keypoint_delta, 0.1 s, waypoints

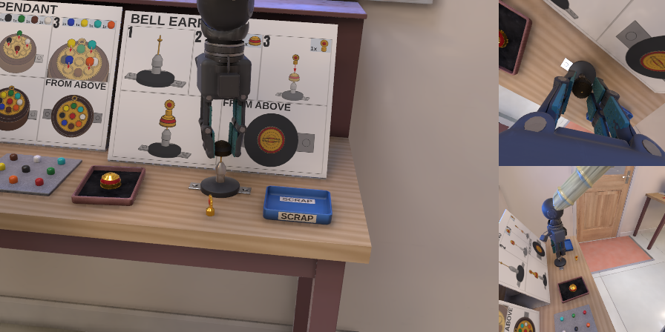R -30 336 869, 1 100 0, 97 0 23, 31. Camera 425, 2 40 92, 100 -5 0

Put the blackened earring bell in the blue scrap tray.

R516460491506500503493500500
